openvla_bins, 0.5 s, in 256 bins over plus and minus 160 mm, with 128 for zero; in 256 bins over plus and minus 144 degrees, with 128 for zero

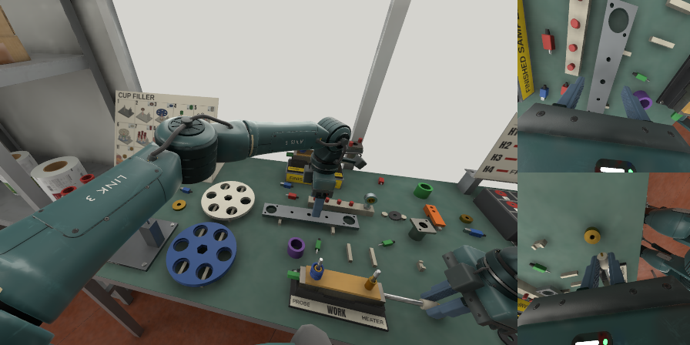R 331 251 388, -30 72 63, -22 58 -78, 17. L 159 84 569, 0 80 60, -18 59 -79, 67. Base. Camera 484, 0 -80 -60

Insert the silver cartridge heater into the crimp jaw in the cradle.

81 122 137 128 128 128 1 128 128 128 128 128 128 156 128 128 128
